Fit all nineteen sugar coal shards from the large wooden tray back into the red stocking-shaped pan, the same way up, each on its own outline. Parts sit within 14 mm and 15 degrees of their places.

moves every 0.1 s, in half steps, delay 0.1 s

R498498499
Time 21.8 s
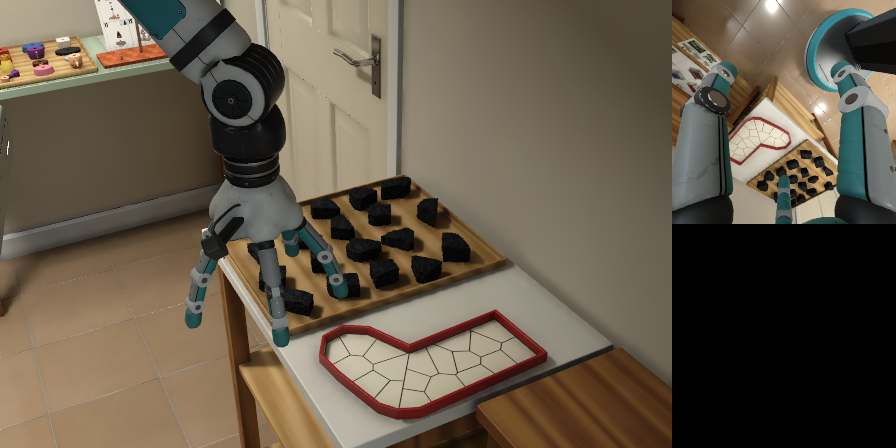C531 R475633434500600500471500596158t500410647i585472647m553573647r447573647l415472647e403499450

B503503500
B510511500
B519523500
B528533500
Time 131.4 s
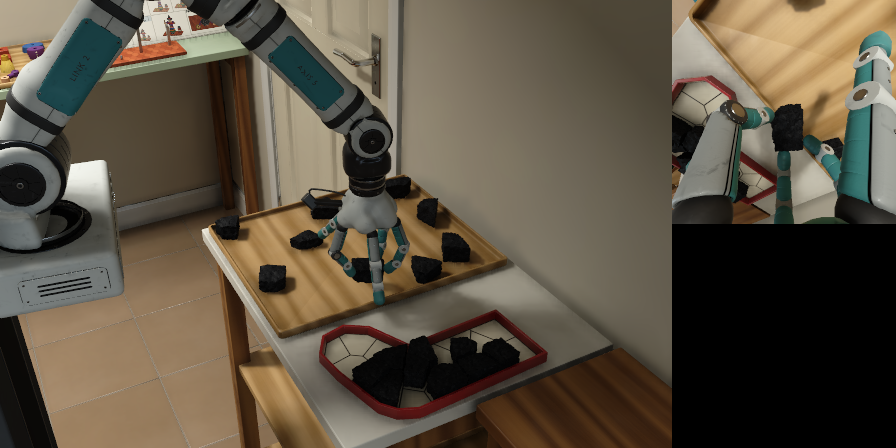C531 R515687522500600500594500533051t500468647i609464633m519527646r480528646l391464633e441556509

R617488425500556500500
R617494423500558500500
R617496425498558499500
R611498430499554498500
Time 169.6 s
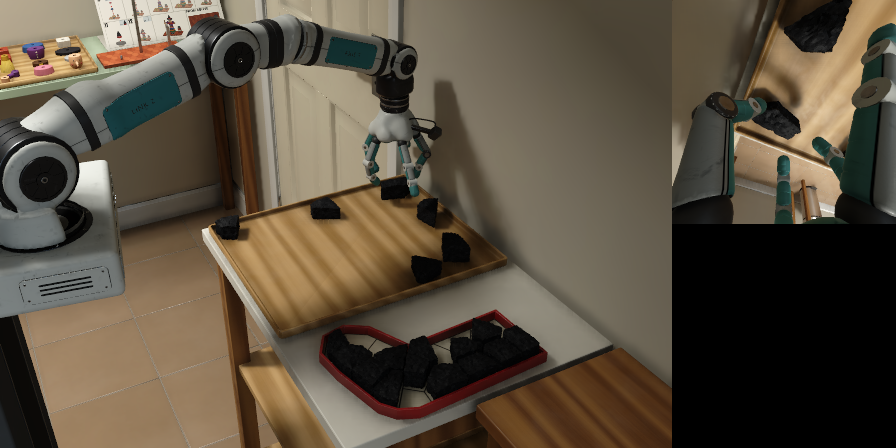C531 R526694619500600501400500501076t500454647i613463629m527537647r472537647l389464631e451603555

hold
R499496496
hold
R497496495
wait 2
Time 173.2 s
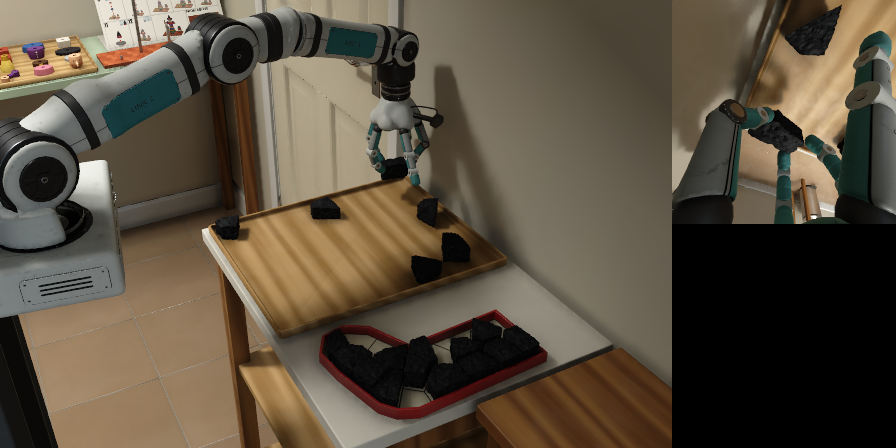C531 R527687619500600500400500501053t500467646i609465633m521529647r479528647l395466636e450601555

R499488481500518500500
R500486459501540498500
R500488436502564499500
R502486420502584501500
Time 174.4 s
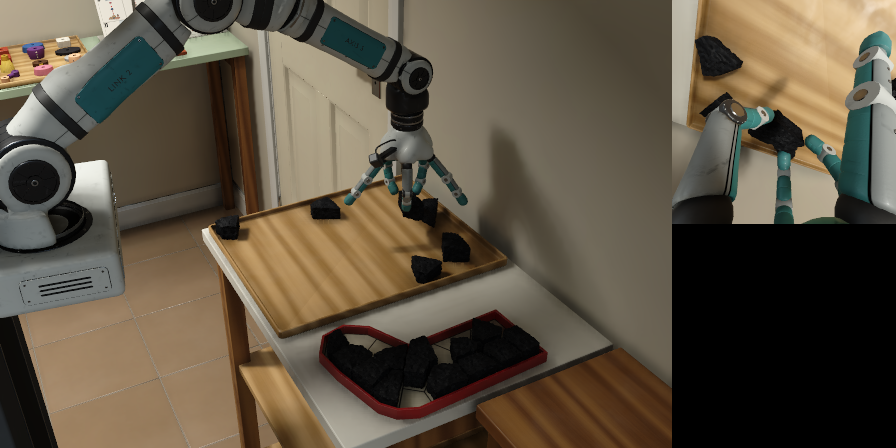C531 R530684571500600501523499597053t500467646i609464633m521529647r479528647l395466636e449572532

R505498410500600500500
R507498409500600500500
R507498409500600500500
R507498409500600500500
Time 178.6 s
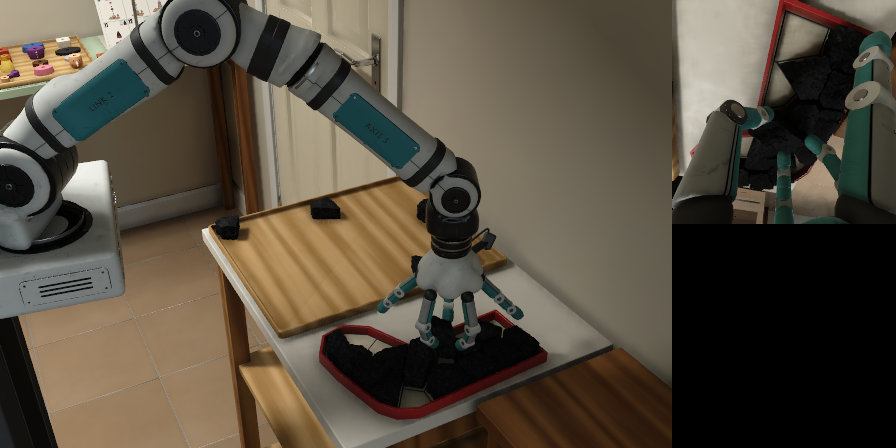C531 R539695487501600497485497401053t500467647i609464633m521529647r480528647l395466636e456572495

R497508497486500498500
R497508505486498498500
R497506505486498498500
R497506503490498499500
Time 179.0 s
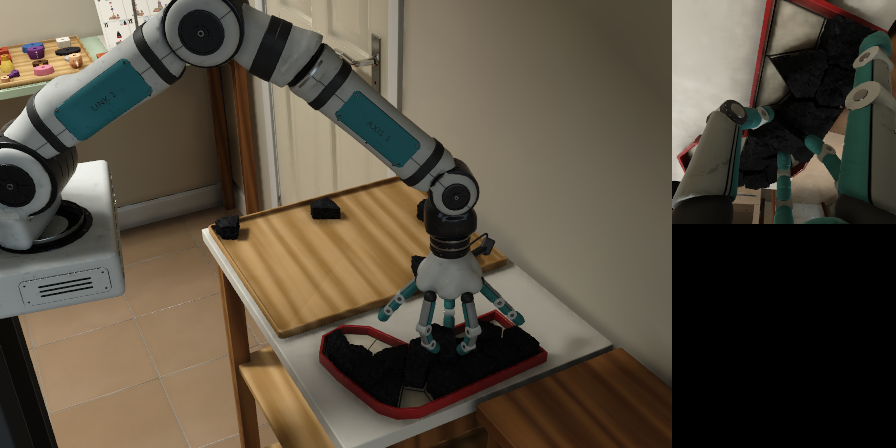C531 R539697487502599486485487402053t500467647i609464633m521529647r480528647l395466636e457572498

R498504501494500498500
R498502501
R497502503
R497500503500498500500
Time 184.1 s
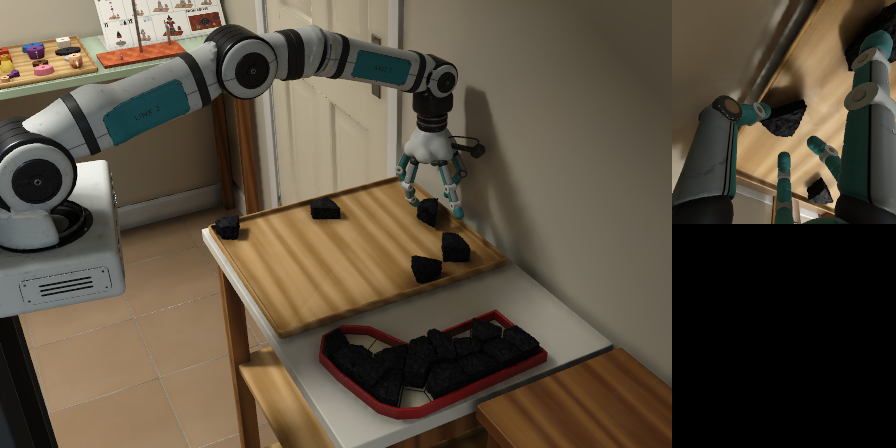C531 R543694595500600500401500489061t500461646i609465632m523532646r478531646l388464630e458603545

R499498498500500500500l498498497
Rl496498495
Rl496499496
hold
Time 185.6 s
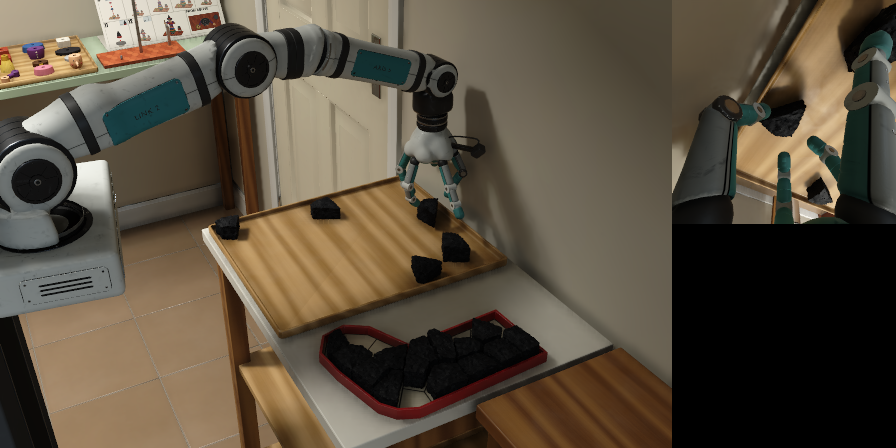C531 R543694595500600500401500489061t500461646i609465632m523532646r478531646l390464631e459603544

R499506498500498500500t500503500m498498500r501498500l498499498
R497514497t500504500m497496500r502497500
R497518497501498498500t500504500
R498518499501498498500t500504500m498496500r502497500
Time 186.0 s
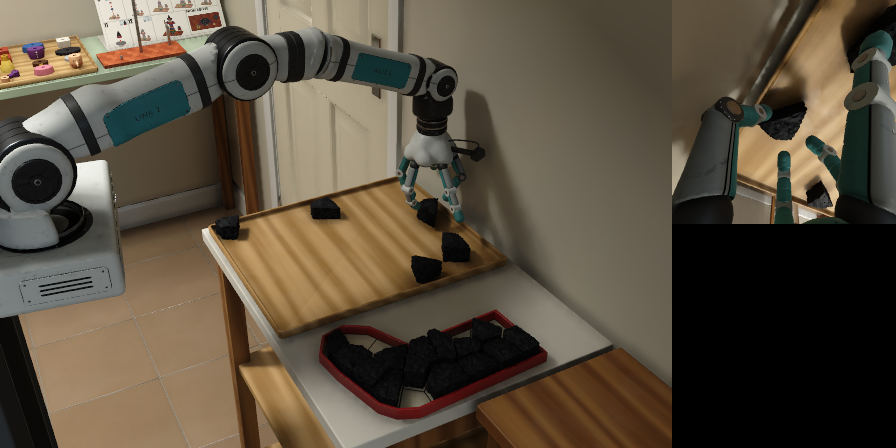C531 R543697595500600500401500488055t500465646i609465632m521529646r479529646l390464632e459604545

R498514499t500504500m498496500r502497500
R499510498t500504500m498496500r502497500
Rt500504500m497496500r502497500
Rt500504500m497496500r502497500
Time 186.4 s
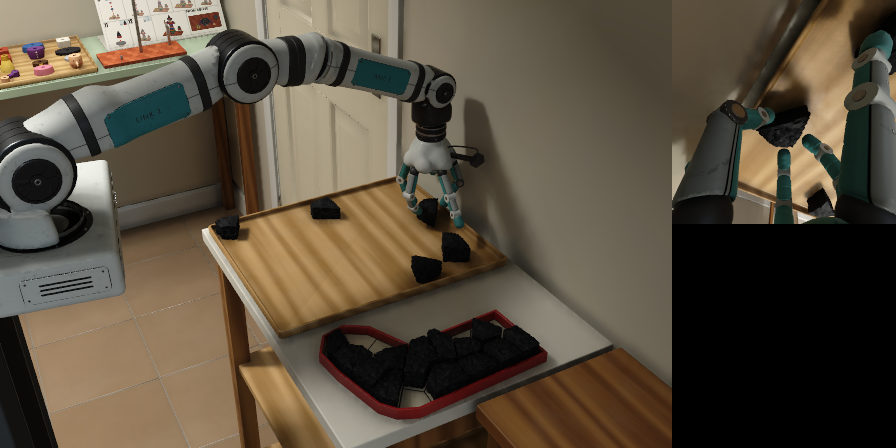C531 R543700595500600500401500487046t500470646i609465632m518525646r481526646l390464631e459605545

Rt500504500m497496500r502497500
Rt500504500m497496500r502497500
Rt500504500m497496500r502497500
Rt500504500m497496500r502497500
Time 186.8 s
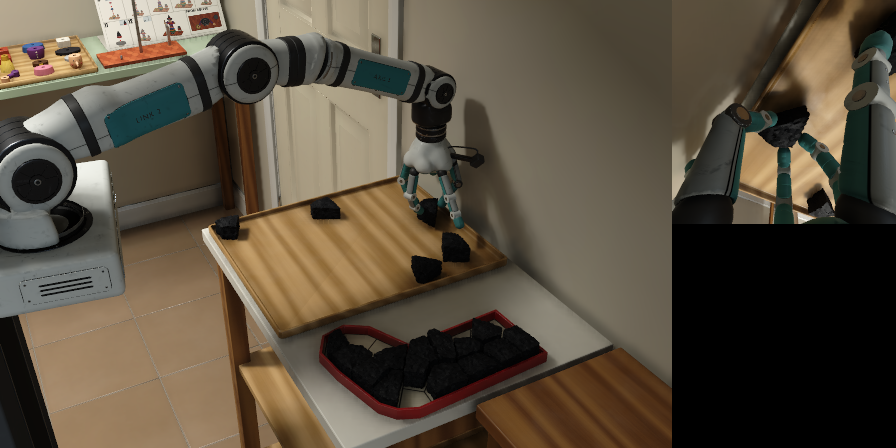C531 R543700595501600500401501487037t500474646i609465632m515521647r484523646l390464631e459605545

Rt500499500m500501500r502497500
R499492498t500501499m499498499r500499500
R497476497t500503498i502499498m498498498r501499499l499500499
R498460493500504500500t500504499i501500499r500500499l501500500
R495450480500520500500m498498499l501500501
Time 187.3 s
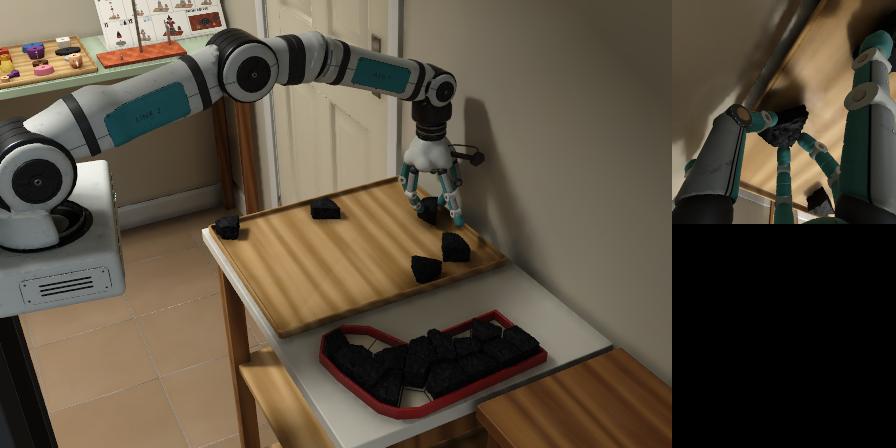C531 R543696595500600500401500488036t500474646i609465633m515520647r484522646l390464632e458602544

R493446463500538500500i500500499r501499499
R488450441500560500500t500502499m499497499
R487460424500578500500
R487474414502590501500
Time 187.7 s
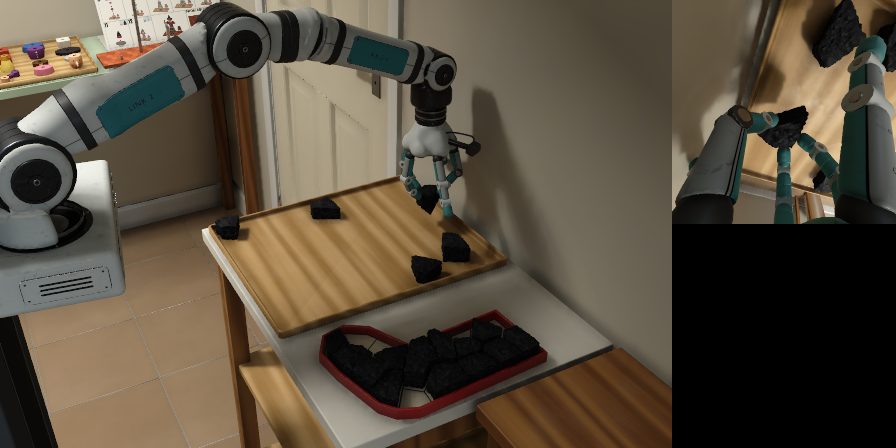C531 R541686586501600500403501523036t500475647i605466636m515520647r484522646l392466634e456587538

R488486412502594501500
R490494413499596502500
R491496413499594502500
R491498415499594502500
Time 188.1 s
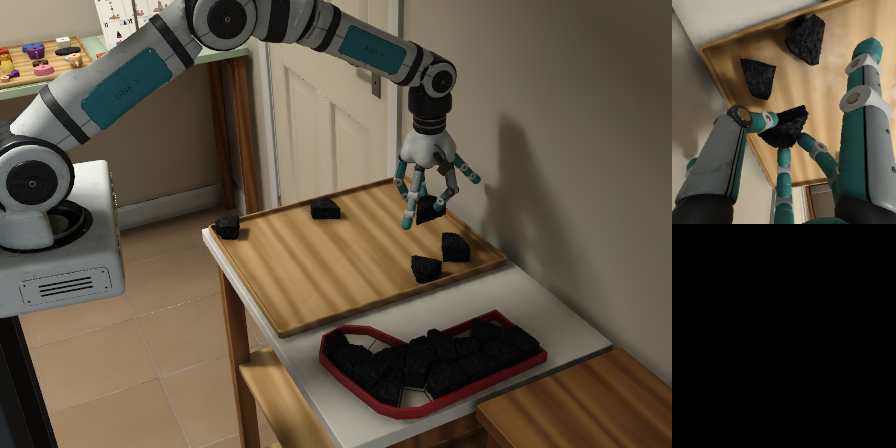C531 R539684567500600500441500581036t500475646i605466636m515520647r484522646l391464633e454576529

R493498416500594500500
R495498416500594500500
R497498417500594500500
R498498419499594502500
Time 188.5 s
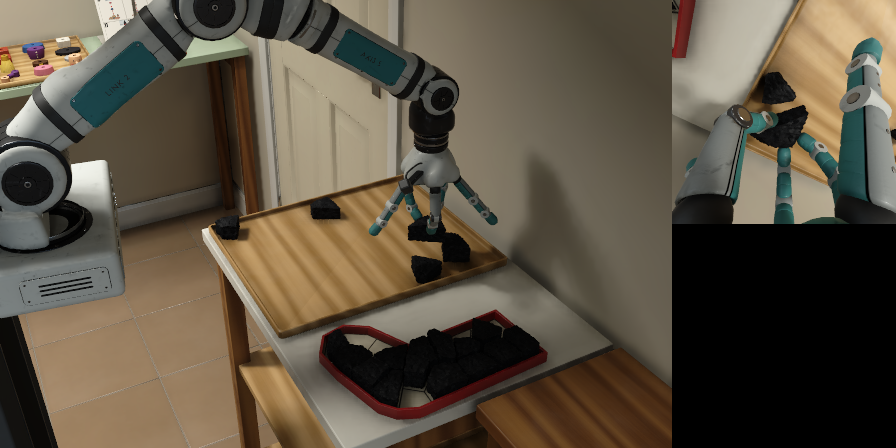C531 R538684549501600501509499600036t500475646i605466636m515520647r484522646l391464633e452570521

R500496419499594502500
R502498420500594500500
R504498420500594500500
R504498422500594500500
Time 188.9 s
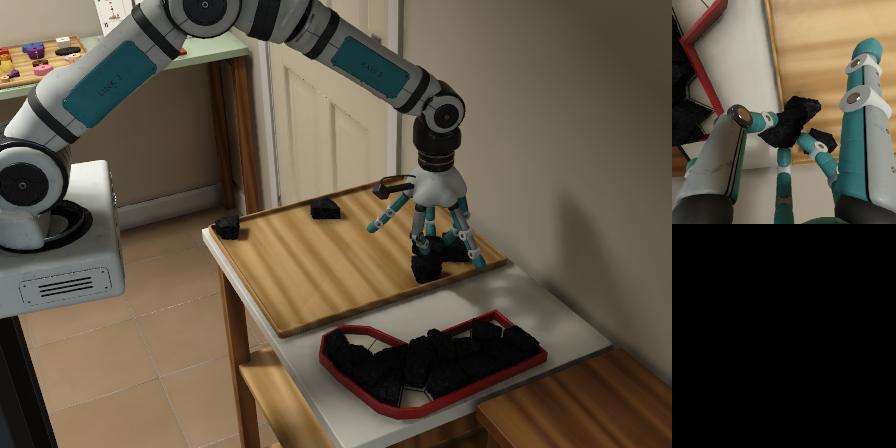C531 R538684532500600500572499569036t500475646i605466636m515520647r484522646l391464633e452568513

R505498423498592499500
R507498423499592502500
R509498424500594500500
R511498424500594500500
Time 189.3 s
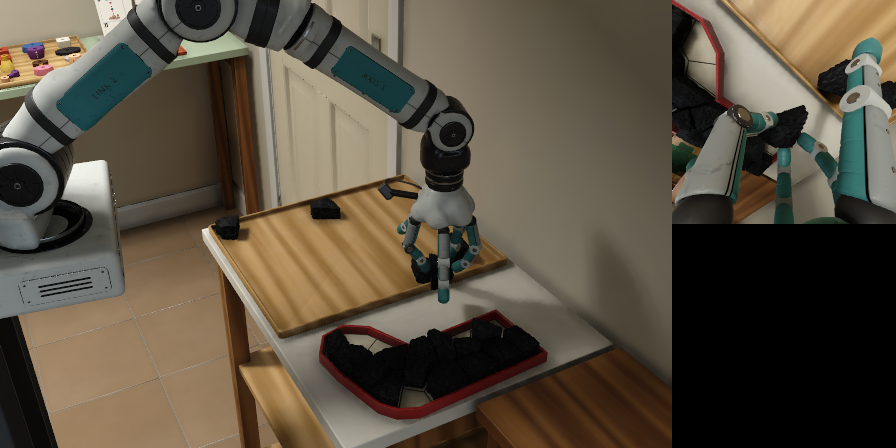C531 R540684513500600500600500496036t500475646i605466636m515520647r484522646l391464633e453568506

R510498428500592500500
R510498437500582500500
R510498447500568500500
R507498467500544500500
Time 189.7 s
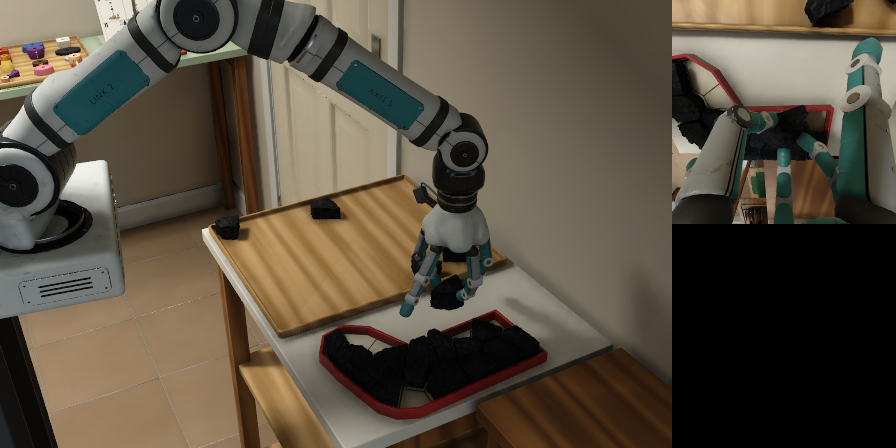C531 R542684500500600500583500444036t500475646i605466636m515520647r484522646l391464633e455569500

R502498484498522499500
R500498494498508499500
hold
R498498499501500498500
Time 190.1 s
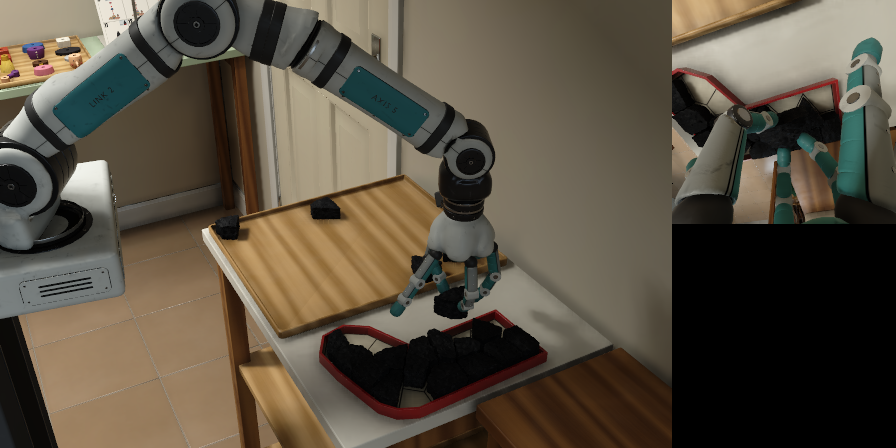C531 R543684497500600500573500431036t500475646i605466636m515520647r484522646l391464633e455570499

hold
hold
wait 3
R498498501
hold
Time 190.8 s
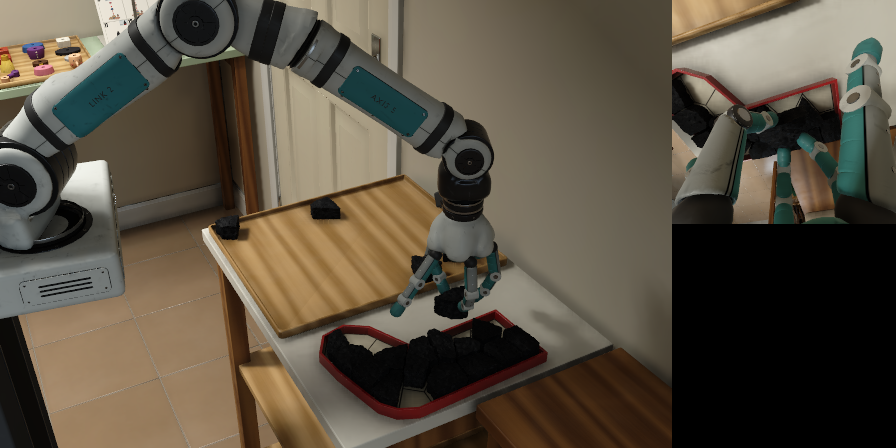C531 R543684497501600500573499431036t500475646i605466636m515520647r484522646l391464633e455570499

hold
hold
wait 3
R498508501491504494500
R497518505481506485500
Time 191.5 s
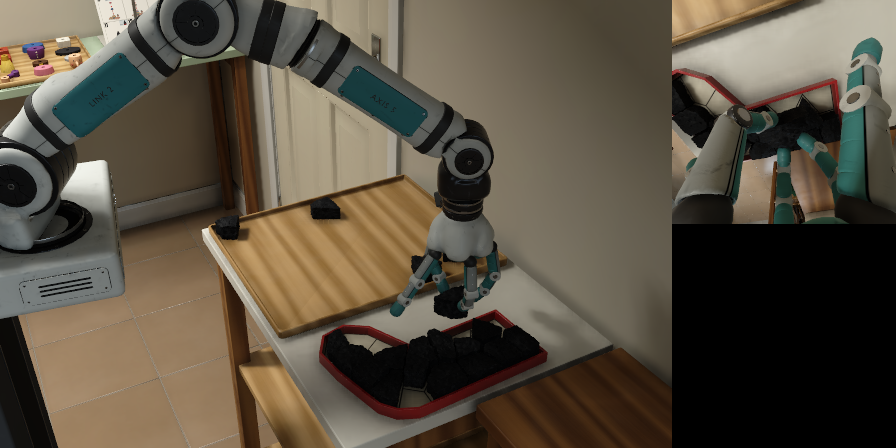C531 R543686497504600495571494430036t500475646i605466636m515520647r484522646l391464633e454569500

R494522509478504482500
R491520510480500482500
R492522506485500488500
R495522503492500492500
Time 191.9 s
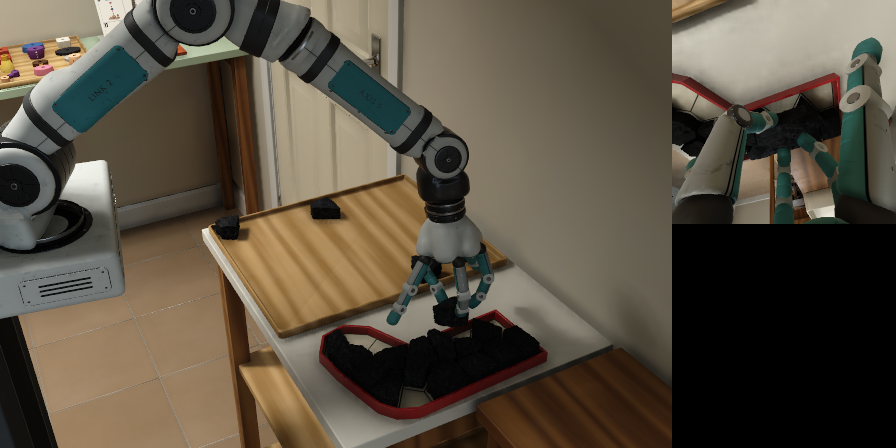C531 R543690499514598483569478431036t500475646i605466636m515520647r484522646l391464633e453567504

R497522497
R499520496498500499500
R500518494
R499516496
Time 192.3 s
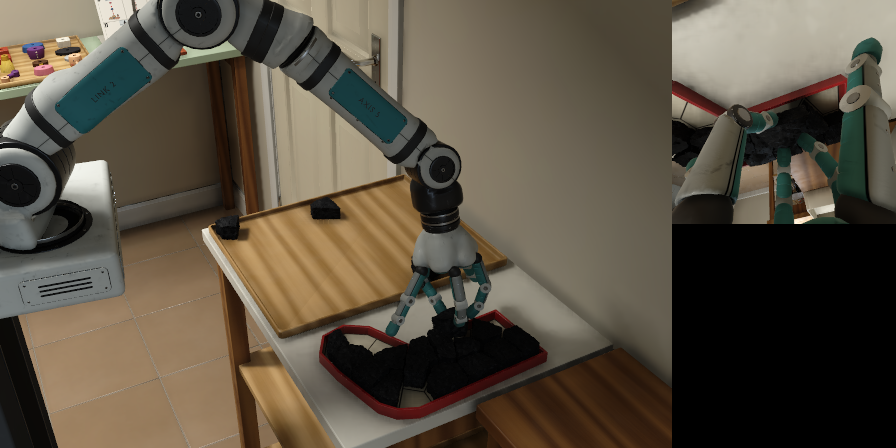C531 R543695498515597481569476431036t500475646i605466636m515520647r484522646l391464633e454569505

R499514496501500498500
R499512498t500503499i504499497m499498499r500499500l501500500
R496508501
R495506503500498500500
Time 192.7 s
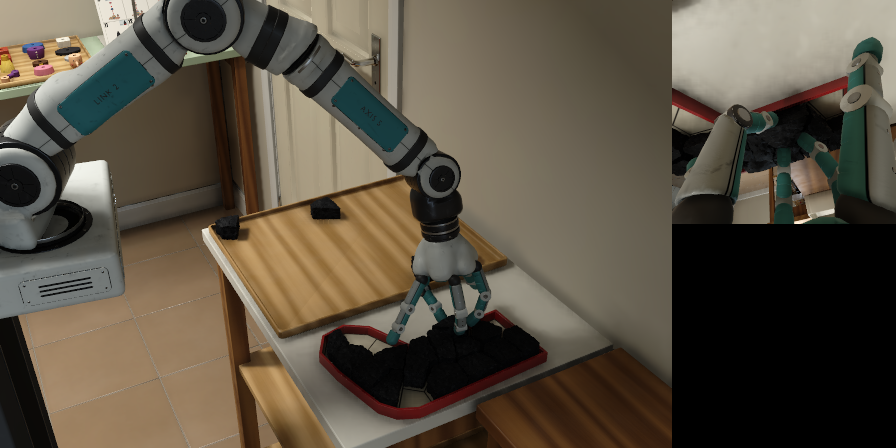C531 R542698498516597481568476431036t500475646i607465635m515520647r484522646l392465633e455570505

Rm498498499l502501502
hold
hold
R499498498t500501500m499499500l501500500
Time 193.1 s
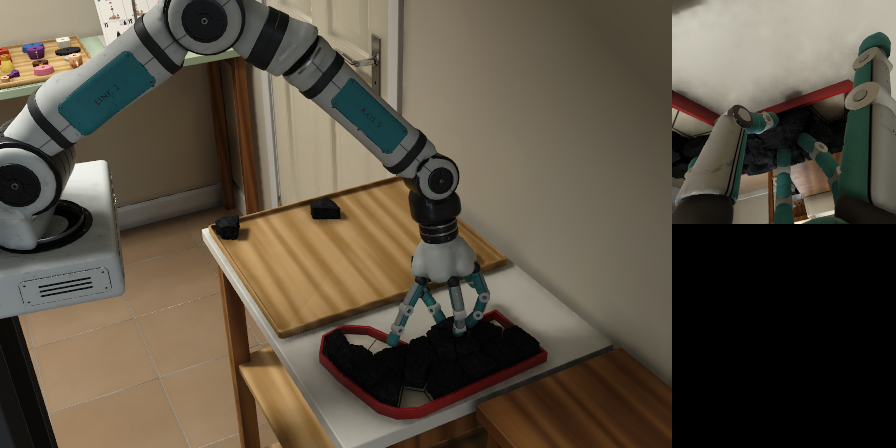C531 R542699498516597481569476432036t500475646i608465633m515521647r484522646l394465635e455571505

R501496496t500499500m501500500r501500500l499499498
R503496495r500501500l498499498
R504496493m501501500r499501500
R504494491t500499500r499501500
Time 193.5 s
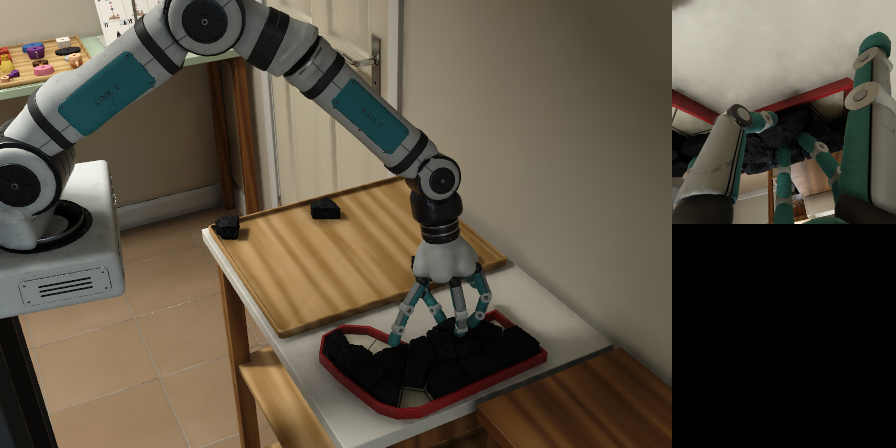C531 R543698497516597481569476432038t500474647i609465633m516521647r484523646l392465633e456571504

R504494493m501502500r498502500
R501490496t500494500i501500499m503505500r497504500l499500499
R498486499t500491500i503499498m505507500r495507500l497499498
R496482499t500489500i503499497m506509500r494509500l496499497
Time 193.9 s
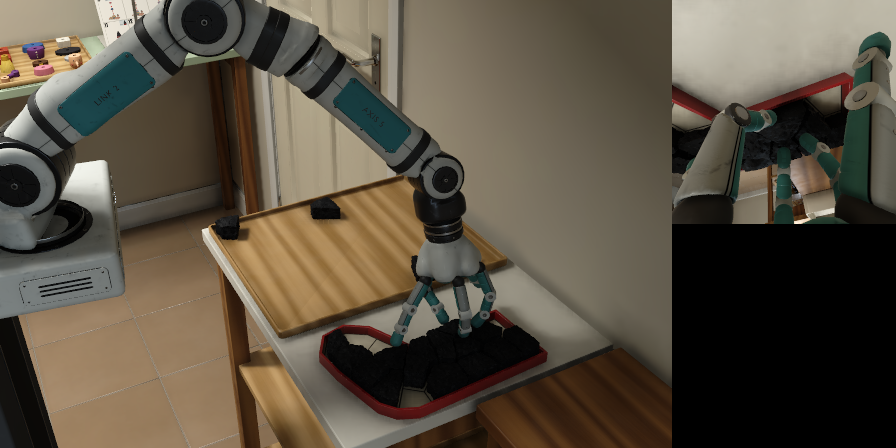C531 R544696497516597481569475432047t500469647i609465633m518525647r481526646l391464632e455570504

R495482505500496500500t500492500i504499496l497499497
R486480523501486502500i503499497r498503500
R474482545501472502500l499500499
R458486574503454503500
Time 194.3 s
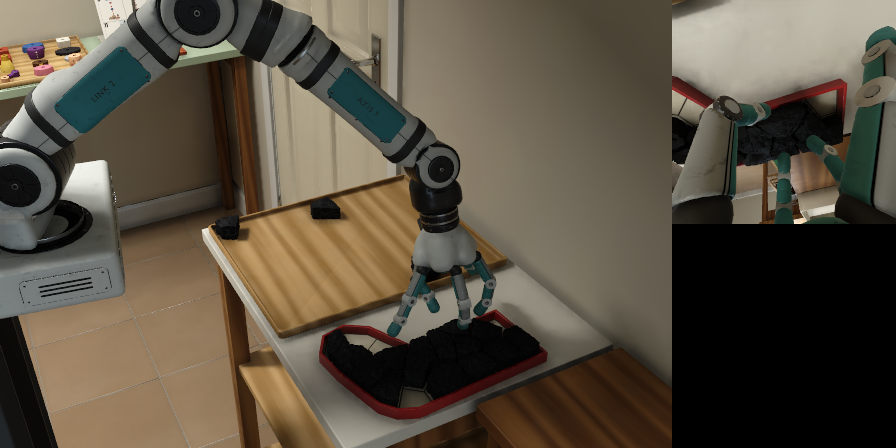C531 R541693502517597484576477440062t500461647i612464630m523531647r477532646l391464633e452566506

R446492596505440505500l498500498
R441496609504434507500l496499496
R440498613504432509500
R439498614502430509500l498499498
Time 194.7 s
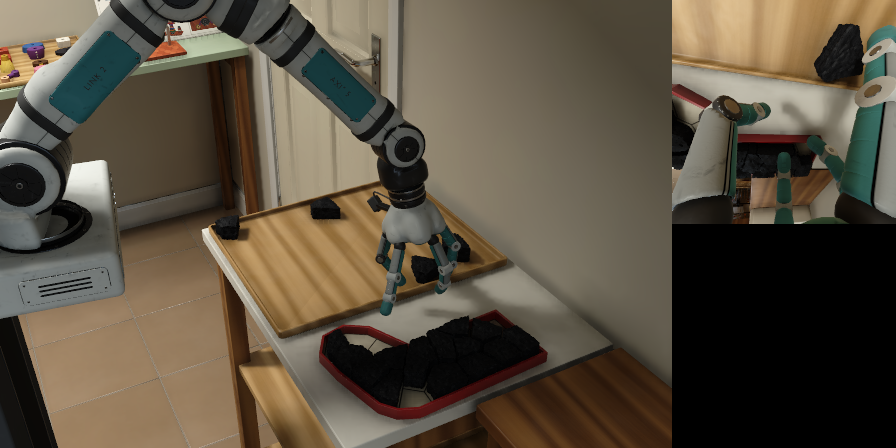C531 R529692525517598494597482482063t500461647i612464629m523532647r477532646l391464632e445560513

R439498614502430509500l498499498
R437498614502430509500l497499498
R437498614502430509500l496499496
R439498614500430508500l497499497
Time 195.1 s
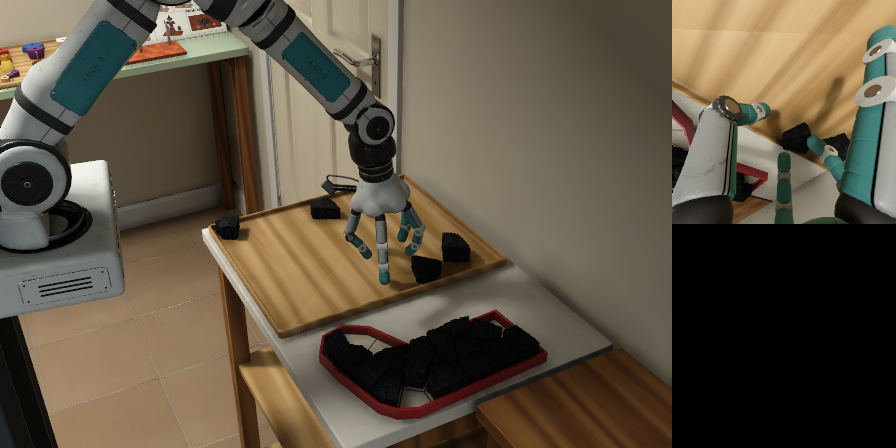C531 R515692551512599502593488534063t500461647i612464629m523532647r477532646l389464631e440558522

R439498614498430508500
R439498614498430508500
R439500614496430507500
R439502614496430507500
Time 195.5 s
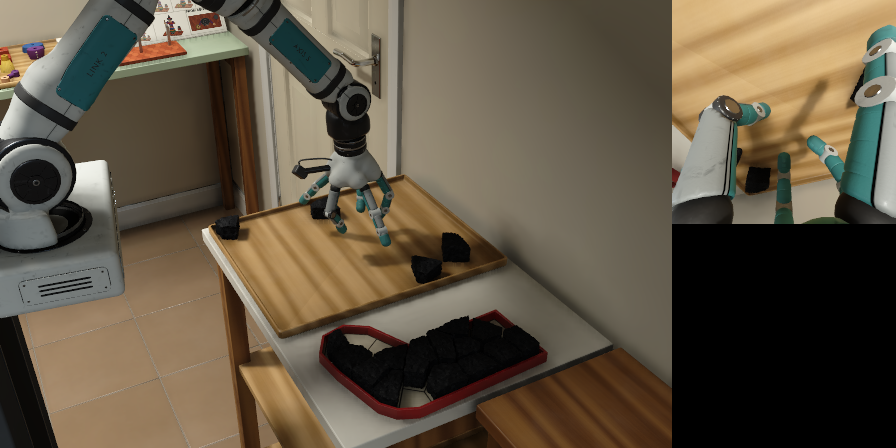C531 R502692576505600504563494577063t500461647i612464629m523532647r477532646l387463629e436560533

R440504611497430505500
R448504598495438503500
R454504581495450503500
R469502554497468503500
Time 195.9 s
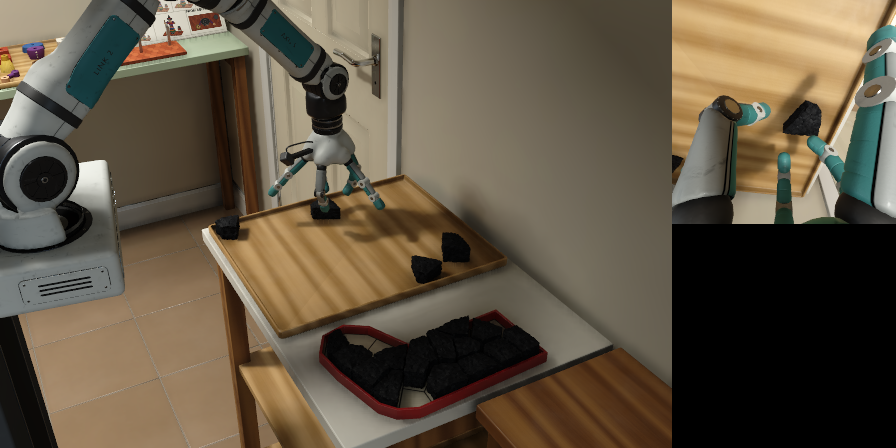C531 R489693600500600500518500598063t500461647i612464629m523532647r477532646l387463629e433564545

R485502525499484502500
R494500507502494501500
hold
hold
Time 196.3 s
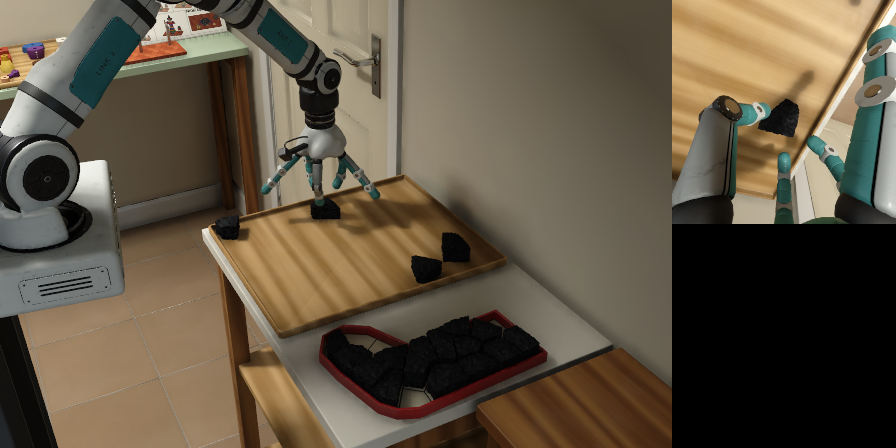C531 R488694602500600500514500599063t500461647i612464629m523532647r477532646l387463629e432566547

hold
hold
hold
R501498496
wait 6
R501508498500502500500t500504500m497496499r502498500
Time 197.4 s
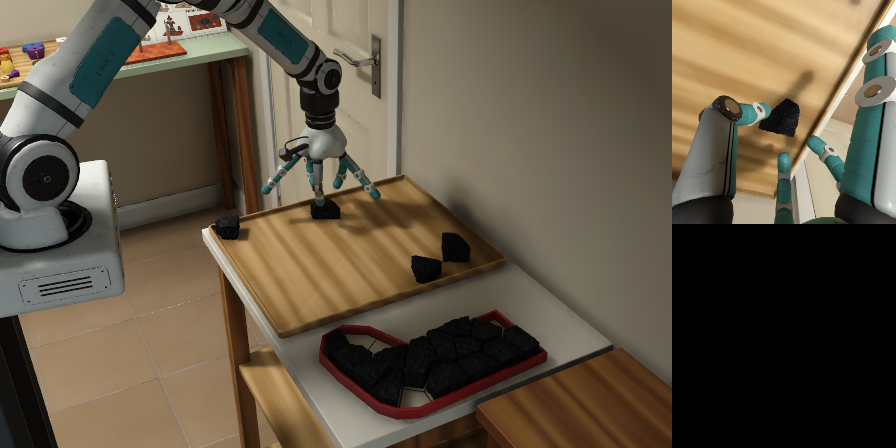C531 R489694602500600500514500599063t500461647i612464629m523532647r477532646l387463629e433566547

R501518498500506500500t500505500m497495499r502496500
R501524498t500505500m497495500r502496500
R501524498501502498500t500505500m497496500r502496500
R499522498501502498500t500505500m497497500r503497500
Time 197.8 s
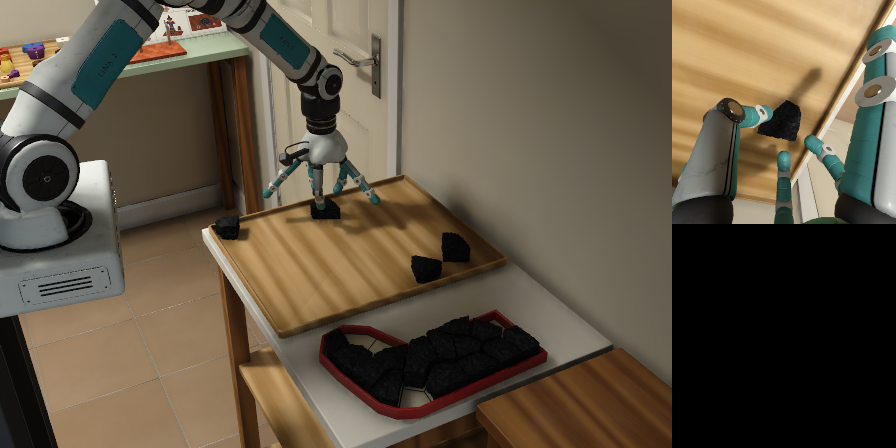C531 R489699602500600500517500599052t500467647i612464629m520527647r479528646l387463629e434568548

R499514498t500505500m497496500r503497500
R499506498t500505500m497496500r503497500
Rt500505500m497496500r502496500
Rt500505500m497496500r502496500
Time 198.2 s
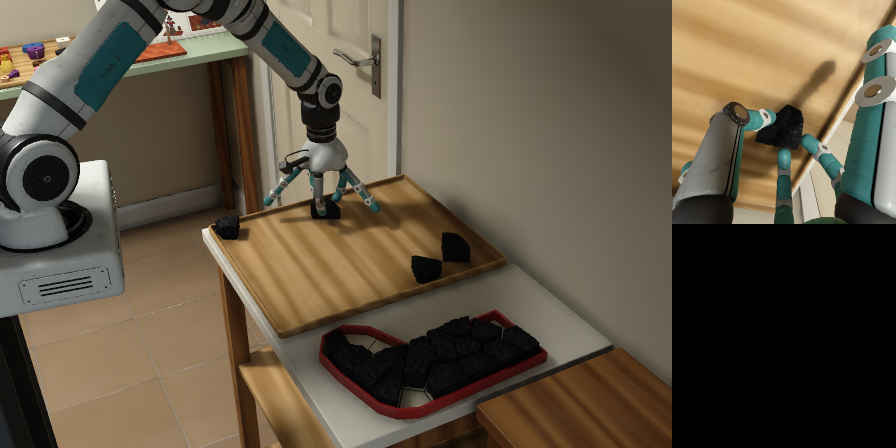C531 R489701602500600500518500598043t500472647i612464629m517523647r482525646l387463629e435570549

Rt500500499m500500499r502496500
Rt500499499m501500499r503497500
Rt500504499m498497499r501499500l501500501
R499496498i497501503r500500499l503501503
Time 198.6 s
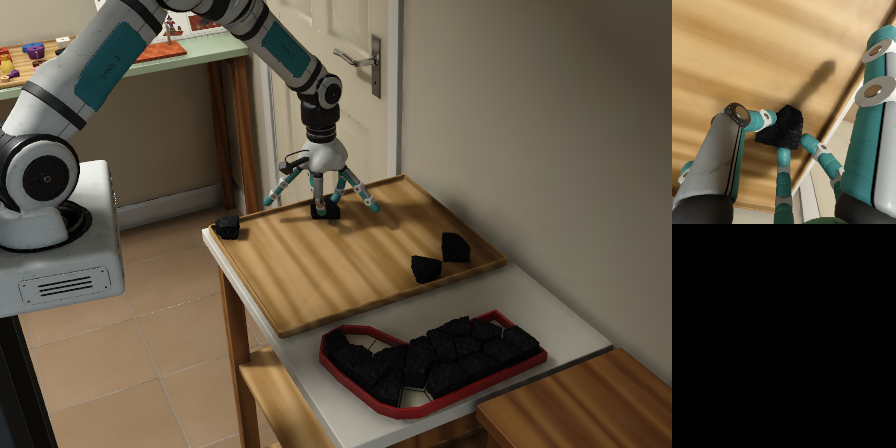C531 R489701602500600500517500598040t500472647i612464629m517523647r483522647l387463629e435570549

R499490498i496501504l504502504
R499476498i495501504r501499499l503501503
R500460492m498496498
R505450472500498500500i499500501
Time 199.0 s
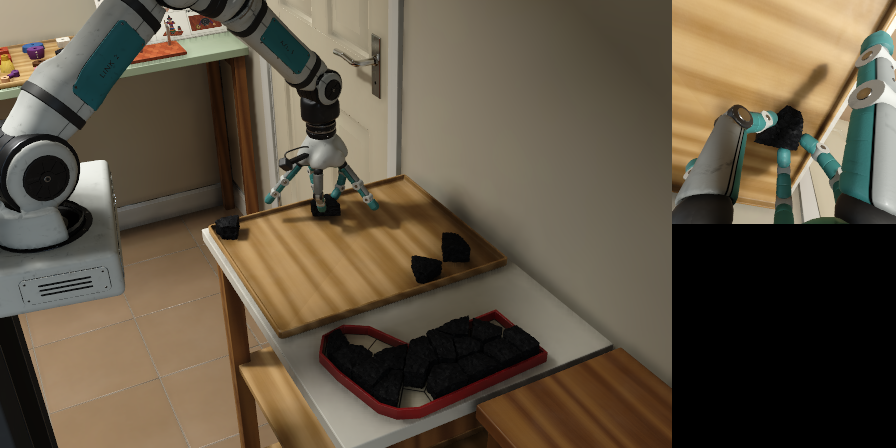C531 R489697601500600500517500598040t500474647i607465634m516524647r483523646l391464632e433567547

R509448451500494500500i498501501
R516452422500492500500
R521460396500490500500
R524474382500488500500
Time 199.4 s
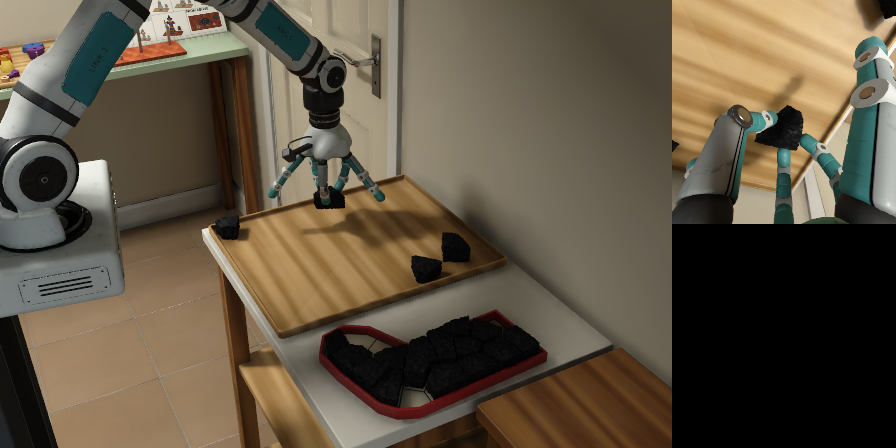C531 R493687586501600500512500599040t500473647i605466635m516523647r483523646l391464633e431558537

R525486378498486499500
R525494378498486501500
R525496378500488500500
R525498378500488500500
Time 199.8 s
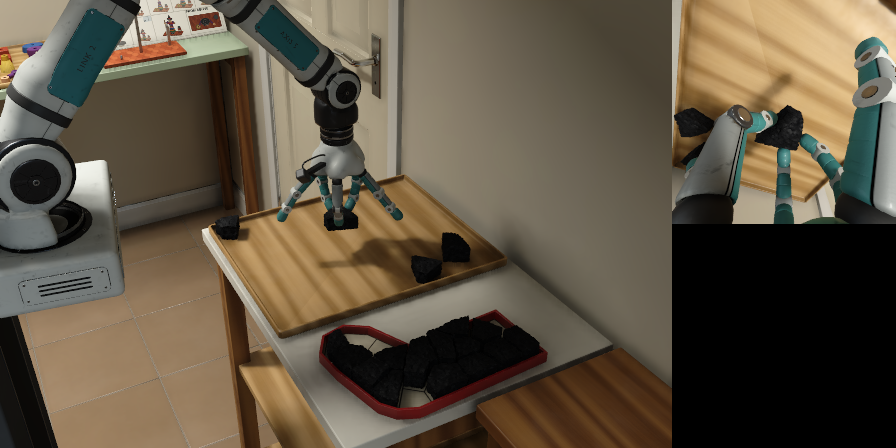C531 R498685559500600501502499600040t500473647i605466635m516523647r483523646l391464633e432553524

R524498376498486499500
R525498378498486499500
R525498378498488499500
R525498378498488499500
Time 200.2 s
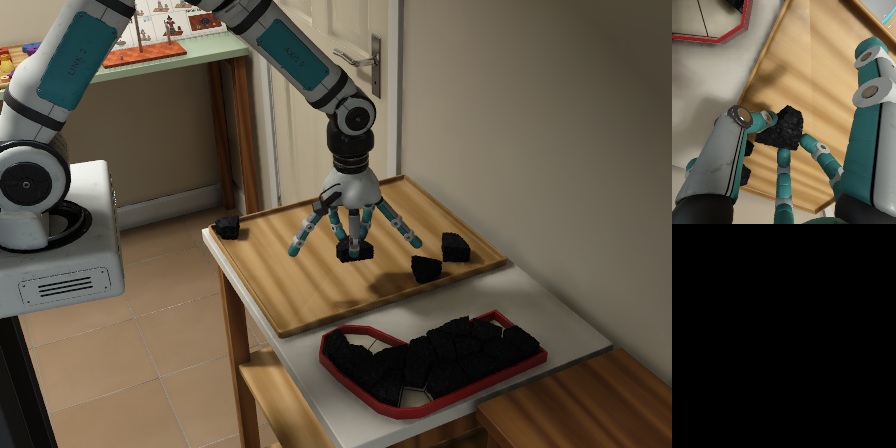C531 R505685529500600500490500600040t500473647i605466635m516523647r483523646l391464633e434551513

R525498378498488499500
R525498378498488499500
R525498380498488499500
R522498392498488499500
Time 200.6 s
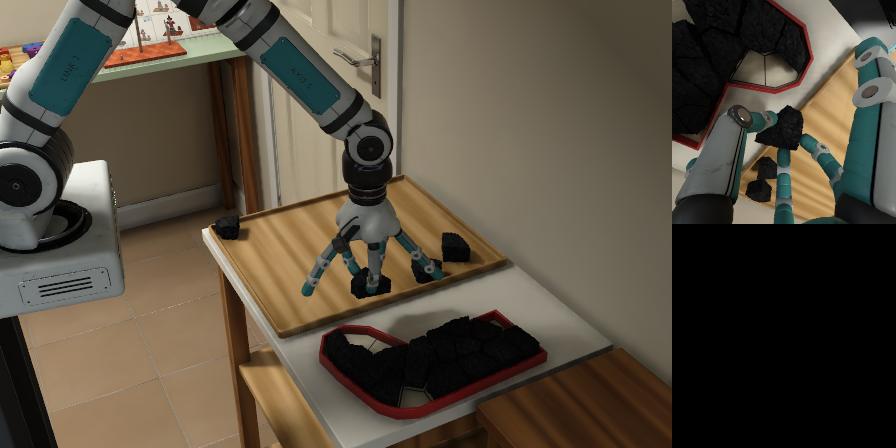C531 R510685506500600500482500598040t500473647i605466635m516523647r483523646l391464633e436552503

R517498411498490499500
R511498443
R505498472500498500500
R501498490
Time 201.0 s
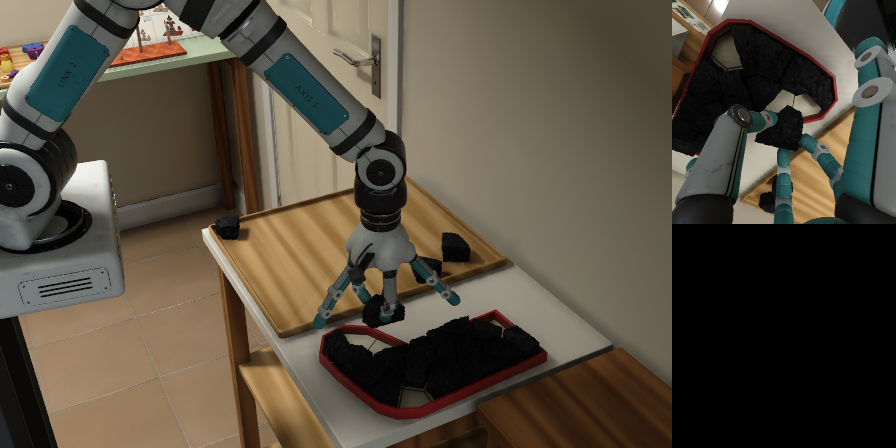C531 R513685493500600500477500597040t500473647i605466635m516523647r483523646l391464633e438553497

hold
hold
Rt500504498m499497499
hold
hold
